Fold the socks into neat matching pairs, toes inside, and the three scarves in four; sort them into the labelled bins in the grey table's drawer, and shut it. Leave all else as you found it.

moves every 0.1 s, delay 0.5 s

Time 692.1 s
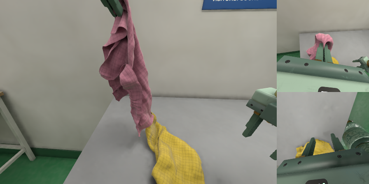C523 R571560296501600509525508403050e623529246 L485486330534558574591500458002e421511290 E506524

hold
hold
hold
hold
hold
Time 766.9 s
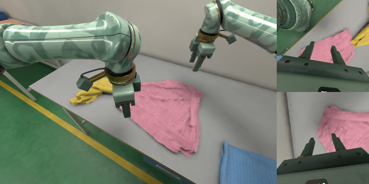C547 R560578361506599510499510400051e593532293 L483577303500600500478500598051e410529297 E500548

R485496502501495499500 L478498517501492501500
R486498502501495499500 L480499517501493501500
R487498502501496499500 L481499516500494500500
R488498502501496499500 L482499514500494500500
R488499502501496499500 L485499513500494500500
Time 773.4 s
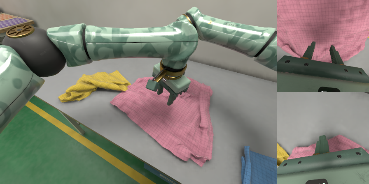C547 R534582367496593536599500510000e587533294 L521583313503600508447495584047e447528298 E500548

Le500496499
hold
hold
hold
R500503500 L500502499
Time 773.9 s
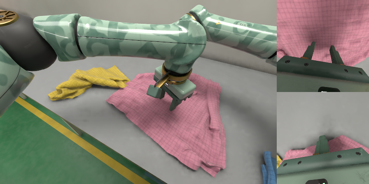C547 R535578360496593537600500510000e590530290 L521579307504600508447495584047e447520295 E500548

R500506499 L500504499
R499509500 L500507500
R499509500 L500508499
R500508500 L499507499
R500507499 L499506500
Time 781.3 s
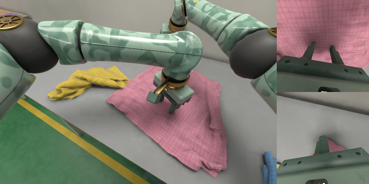C547 R535571386500593536600502494000e559528297 L521585307504600508447495584047e447524296 E500548

R514494486498514502500
R514495486497514502500
R515496485497514502500
R516496484498514502500
R516495484498514502500
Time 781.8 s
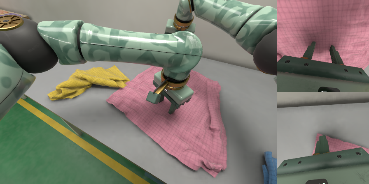C547 R540568380505594533595506470000e569525296 L521585307504600508446495584047e447524296 E500548

R516496483498514502500
R516497483498514502500 L499501500
R515496483497514502510
R514496482497513502507
R513496482497513503510 L500502499
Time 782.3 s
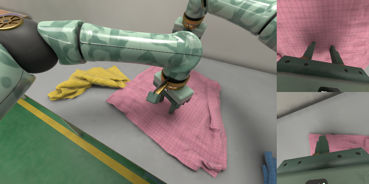C547 R549565372509595528583508445000e580522293 L521585307504600508446495584047e447524296 E500548

R514497481497513504500
R513497480497512504505
R513497479497511503500
R513497479497511503504
R512497479497511504500 L499501500
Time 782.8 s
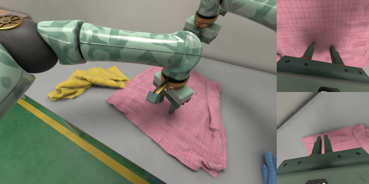C547 R557563363512597522565509425005e590520289 L521585307504600508446495584047e447524296 E500548

R512498479497511504505
R511498479497510503500
R511498480497509503503
R510498482497509502500
R509499483498508502503 L500502499
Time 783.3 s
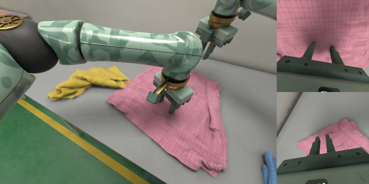C547 R565562352509598515545509411019e600520283 L521585307504600508447495584047e447524296 E500548

R508499484498507502500
R508499486498506502500
R504499492
hold
hold
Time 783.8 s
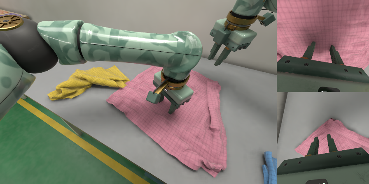C547 R570561341506599510528508404030e609521276 L521585307504600508447495584047e447524296 E500548

hold
L499501500
R501500499500501500500
R502501500500503501500
R504502500500505502493
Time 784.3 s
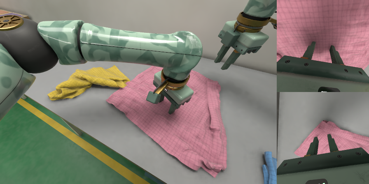C547 R573561337504600507521506402030e611522274 L521585307504600508447495584046e447524296 E500548

R506504501499507503500
R506505501499509504494 L500502499
R506506501500510504500
R506507501500510504495
R506509501499511504500
R505510500499512504496 L499501500
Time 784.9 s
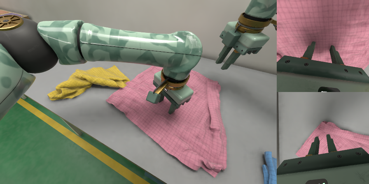C547 R575563337502600507513506401023e612523273 L521585307504600508447495584047e447524296 E500548

R505512500499512504500
R504513501499512505500
R503512501499512505500
R502513500500511504492
R500513500500509503500
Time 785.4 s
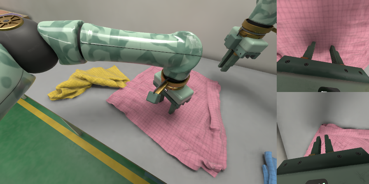C547 R578567337495600506492505400008e615528271 L521585307504600508447495584047e447524296 E500548

R500513500500506503500 L500502499
R500514499500503501500
R500514499
R500513500500500500500 L499501500
R500510500
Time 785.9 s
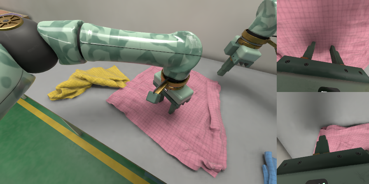C547 R579575338489599506471503404000e617533270 L521585307504600508447495584047e447524296 E500548

R500505499
R499501499
hold
hold
L500502499
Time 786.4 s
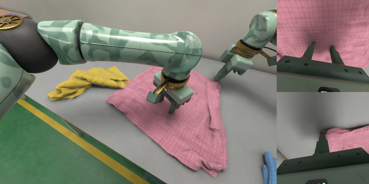C547 R579583338488599507468502405000e618537269 L521585307504600508447495584047e447524296 E500548

R500500500
hold
R500501499
R500501499 L499501500
R500501500
R500501500
R500502499
hold
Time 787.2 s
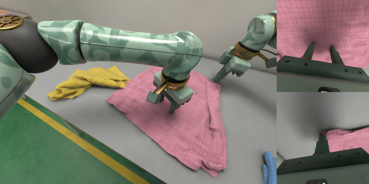C547 R579583338488599507469502405000e618538269 L521585307504600508447495584046e447524296 E500548

R500501500
R500501500
R500501500 L500502499
R501501499
R504501496
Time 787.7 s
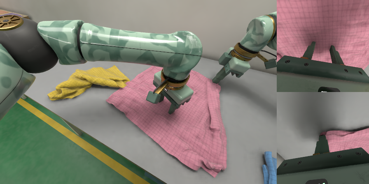C547 R579584338488599507469502405000e618538269 L521585307504600508447495584047e447524296 E500548

R508501492
R511501491
R511500491 L499501500
R511500491
R510500490
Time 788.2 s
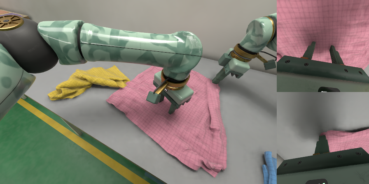C547 R580585337488599507469503405000e618538268 L521585307504600508446495584047e447524296 E500548

R510500490
R511501491
R511501491 L500502499
R511501491
R510501491
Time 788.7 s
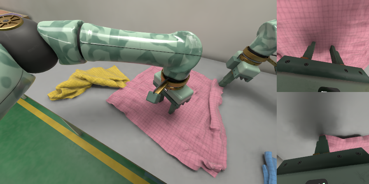C547 R586585332488599507469503405000e622538262 L521585307504600508447495584047e447524296 E500548

R510501490
R511501490
R511501491
R511501491 L499501500
R511501490
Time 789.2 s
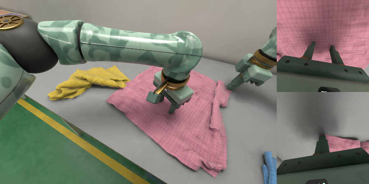C547 R592585328487599507469503405000e626538257 L521585307504600508446495584047e447524296 E500548

R511501490
R511501491 L500502499
R511501491
R510501491
R506501494
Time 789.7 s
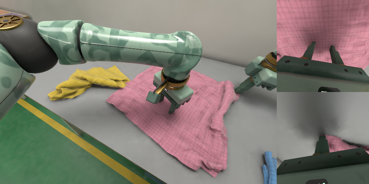C547 R597585323487599507469502405000e629538250 L521585307504600508446495584047e447524296 E500548

hold
hold
R500500500 L500500500
R500492500 L499492500
R500482500 L499483499
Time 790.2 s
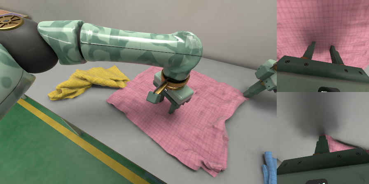C547 R602585319487599507469502405000e631538245 L521585307504600508446495584046e447524296 E500548

R500477499 L500477499
R500478499 L500478499
R499484499500501499500 L500484500500504500500
R499490499500502499510 L500490501500508500500
R498492498499502499507 L499492501499510501500
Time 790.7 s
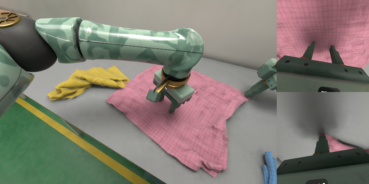C547 R602582319487599506468502405000e631537246 L521581307504600508447495584047e447521296 E500548

R498492497499503499500 L499492501499511501500
R496492496499503499505 L498492502500512501500
R495492495499503499507 L497493503500513501500
R494492494499504499500 L497493504500513501500
R493493492499504499504 L497493506500513501500
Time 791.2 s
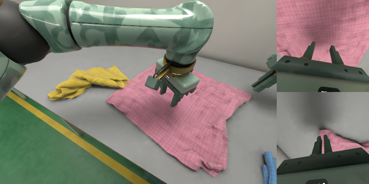C547 R602574318489599506466502406004e630535247 L521573307504600507455495589047e447517295 E500548

R491493491499503499500 L496493507500514501500
R489493490499503499503 L495494507499514501500
R487493488498504499500 L495494509499514501500
R487494487499504499503 L494494511500514501500
R485495486499504499500 L493495511500514501500
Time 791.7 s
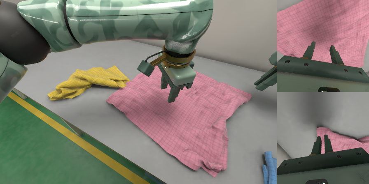C547 R599570316491599505460501408015e630534247 L519569310504600506479495598047e446518295 E500548

R483495484498504499504 L493496512500514501500
R482495483498503498500 L492496514500514501500
R481496483499503499503 L492496515500514500500
R480497482499504499500 L492497515500513500500
R480497481498504499503 L491497516500513501500
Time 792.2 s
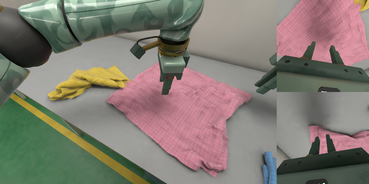C547 R592566309494600504453501412021e630533246 L516566315503600503506496600047e445521296 E500548

R479497480498503499500 L491497517500513501500
R479497480499503499500 L491498516500512501500
R479498480499503499500 L490498516500512501500
R478498480499503500505 L490498517500512501500
R478499480498503500500 L491499517500511501500
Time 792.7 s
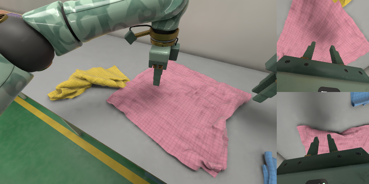C547 R582564300497600503447501415031e630532247 L512564324503600502533498594047e444524296 E500548

R480499481498503499500e496495509 L492499516501510501500
R481499482499502499500e495496510 L492499515501509501500
R482499483499502500504e495498510 L492499514500509500500
R483499485499502500500e494500512 L493500513500508500500
R485499487499502500500 L494500511500506501500
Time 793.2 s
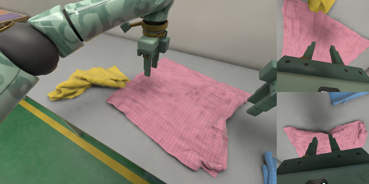C547 R570564289499600501442501419036e629532250 L506564333501600500554499584047e446526297 E500548

R491500492 L497499506501504500500
R498500497 L499499501501501500500
hold
R500499499
hold
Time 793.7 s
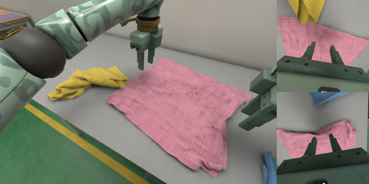C547 R561563280501600500438501421040e626531257 L502564341500600500566500575047e449527296 E500548

R499499500 L499499500 B500500499
R499499501500499500500 L498499500 B500501498
R499500502 L497499500500499500500 B499502496
R498500503500499500500 L495499500 B499502494
R498499503 L495499500500499500500 B499503493
R498499505500498500500 L494500501500498500500 B499504492
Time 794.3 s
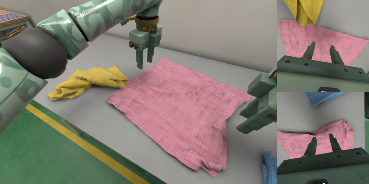C547 R560563280500600500438500421040e625531257 L502564342500600500567500574047e449528296 E500548

R497499505 L492500501500497500500 B499504490
R496500506501498500500 L491499501 B499505488
R497500507501497500500 L492499501500498500500 B498506487
R495499507500497500500 L490499501500497500500 B498506486
R495499508500497500500 L488499501500496500500 B498506485
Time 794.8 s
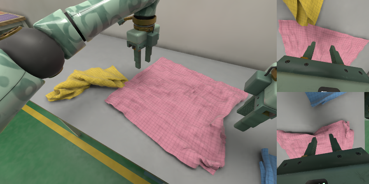C547 R559564282500600499440500420040e624531259 L500564342500600500565500576047e446528297 E500548

R495500509500496500500 L488500502500496500500 B498507483
R494499509500496500500 L488500502500497500500 B498508482
R493499510501496500500 L486499501500497500500 B498508481
R493499510501496500500 L485499501500496500500 B497508480
R493499510500496500500 L486499501500496500500 B497509479
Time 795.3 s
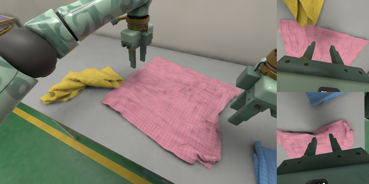C547 R557564286501600500444500417040e622531263 L494564343500600500561500579047e442528297 E500548

R493499511500496500500 L485499501500495500500 B497509479
R492500512501496500500 L484499501500495500500 B497510478
R492500511501495500500 L483499500500496500500 B497510477
R491499511500495500500 L483499499500496500500 B497510477
R491499511500495500500 L483499500500495500500 B497510477
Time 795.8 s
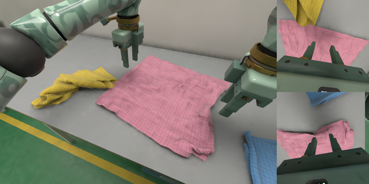C547 R553564292501600499451500413040e618530268 L487564344500600500555500583047e435528298 E500548

R491499511500496501500 L483499500500495500500 B497510476
R490499511500496501500 L483499499500495500500 B497510476
R490500511501495500500 L483499499500495500500 B497510476
R490500511501495500500 L482499498500495500500 B497510476
R490499510500495500500 L483499498500496500500 B497510476
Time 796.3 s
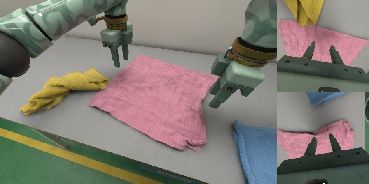C547 R549564299501600500459500409040e613529273 L478564345500600500547500588047e426528297 E500548

R490499510500495500500 L484499498500496501500 B497510476
R489499510501495500500 L484500498500495501500 B498510477
R489499509501496500500 L484500497500495500500 B498510478
R490499509500496500500 L483499497499496500500 B497510478
R490499508500496500500 L485499497500496500500e488503497 B497509478
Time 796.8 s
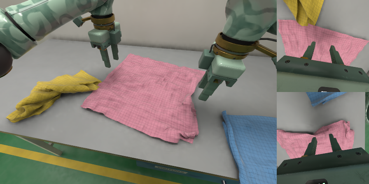C547 R543564305501600500468500405040e608528278 L468564344500600501539499592047e418528295 E500548

R490499508500496501500 L486499497500496500500 B497509479
R491500508500496501500 L486500497500496500500 B497508480
R491500506501496500500 L486499496500496500500 B498508481
R492499506501496500500 L488498496500496500500 B498508483
R491499506500497500500 L489499497500497500500 B498507484
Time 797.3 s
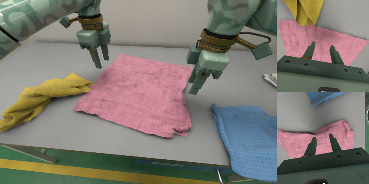C547 R537563310501600500476500403040e602527283 L459563343500600501531500595047e411528293 E500548

R492499505500497500500 L489500497500497500500 B498506485
R493500505500497500500 L491499497500497500500 B498506486
R494500504500498500500 L492499497500498500500 B498505487
R494499503501498500500 L492500497500498500500 B499505488
R495499503501498500500 L494500497500498500500 B499504490
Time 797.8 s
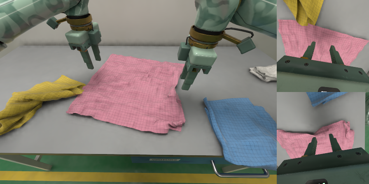C547 R532563314501600500483500401040e597526286 L452563342500600501524500597047e404527291 E500548

R496499503 L494499498500498500500 B499504492
R497499502500499500500 L495499498 B499503494
R497499501 L496499498500499500500 B499502495
R498500500500499500500 B499501496
L499499499
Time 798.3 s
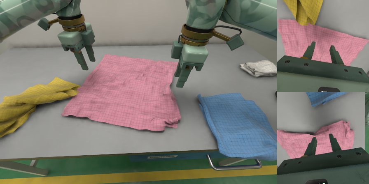C547 R529563317501600500488500401040e594525288 L448563340500600501519499598047e400527289 E500548

hold
R500499500
hold
R500499499
hold
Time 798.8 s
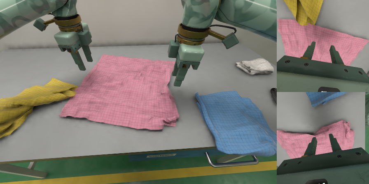C547 R528563318501600500489500401040e592525288 L446563340500600500518500598047e399527288 E500548

hold
R504499506 L506499494
R507499513501499500496 L513499489500500499493
R509499517502499500500 L517498486
R510499519502499500500 L519498485500500499496
R511499521503498500500 L521498484
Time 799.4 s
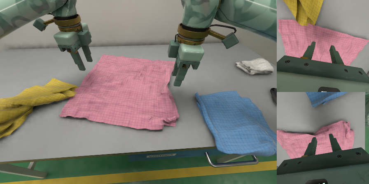C547 R528563318501600500489500401040e592525288 L446563340500600500518500598047e399527288 E500548

R511499522503498501493 L523498482500500499496
R511499523503499501500 L525499481
R511499524503498500497 L526499480499500499495
R511499524503498500500 L527499480499500498500
R510498524503498500496 L528499479500500498495
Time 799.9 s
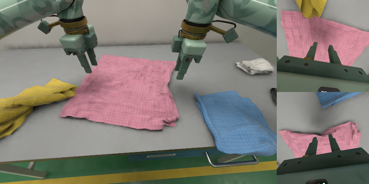C547 R533563328501600503492503400036e593524288 L455563333501600501518499598036e400526288 E500548

R508499523503498500500 L529499478
R506499523503498500496 L531499478500500498496
R505500522503498500500 L532499478
R503500521503498500497 L533500477500501499496
R502501522504499500500 L536501475e525497507
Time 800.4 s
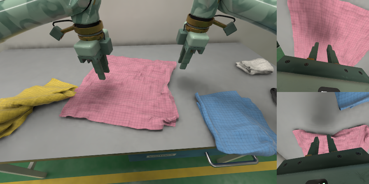C547 R539563341500600507495507400022e591523288 L470563322503600501518499598022e405523290 E500548

R502502522503499500497 L538502474499500500497e531499508
R501504522503498500500 L540504474e534499507
R501506522503498500497 L541506474e535497505
R501507520503498500500 L540507474500500499500
R501508518503499500500 L538508475
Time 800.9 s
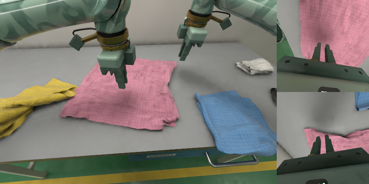C547 R541563354499599512499512401015e586523291 L488563310505600501518498598014e416521294 E500548

R500509517503499500500 L535509478
R500510515503498499500 L530510481500500499495
R500511511503498499500 L524511484
R500511508502499500503 L519511488
R500510506502499500503 L513511492
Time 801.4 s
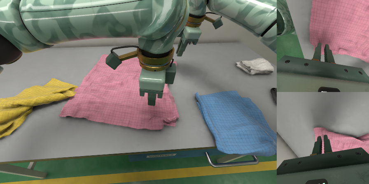C547 R542566365499599516502516401008e578525294 L510567296505600500518499598011e436519296 E500548

R500511504502499500490 L508512495500500500495
R500514501 L504514497
R500517500501500500500 L501517499
R500519499 L500519499
R500518499 L500518499e499518502
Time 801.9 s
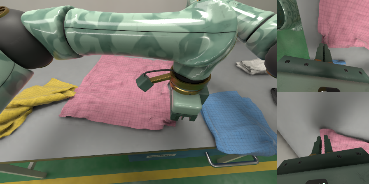C547 R542573372499598519506519402011e573529296 L523573288505600500518499598003e448522296 E500548

R500511499 L499511499
L499504499
L500500499
hold
R500500500
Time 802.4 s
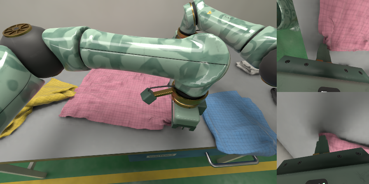C547 R542583372499598521506521402000e575535296 L524583287505600500518499598000e450529296 E500548

R500501499 L500500500
R500501499
R500502500 L500501499
R500502499
R500502499
L500501500
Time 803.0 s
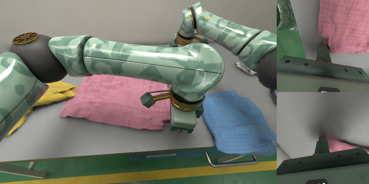C547 R542584372499598521506521402000e575535296 L524584288505600500518499598000e450530297 E500548

hold
hold
L500500500
L500501499
L502501497
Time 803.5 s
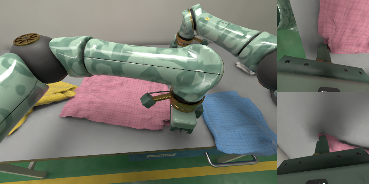C547 R542584372499598521506521402000e575536296 L524585288505600500518499598000e450531297 E500548

L503501494
L505501492
L505501491
L505501491
L505501491
L505501491
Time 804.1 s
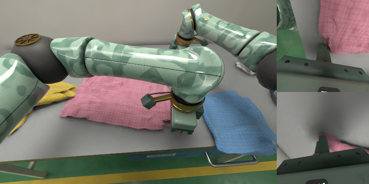C547 R542584372499598521506521402000e575536296 L524585287505600500518499598000e450531297 E500548

L505501491
L505501491
L505501491
L506501491
L505501491
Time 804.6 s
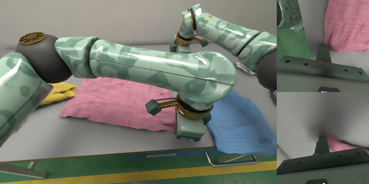C547 R542584372499598521506521402000e575536296 L527585283505600501518499598000e454530296 E500548

L503501494
hold
hold
hold
hold
